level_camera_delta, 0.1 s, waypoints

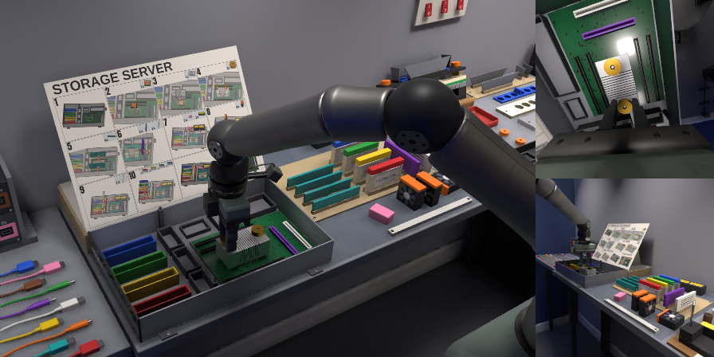R -44 762 875, 0 100 0, 37 0 -93, 25. Camera 825, 2 57 82, 100 -4 0

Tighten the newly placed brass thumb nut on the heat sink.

R500499500499499499488
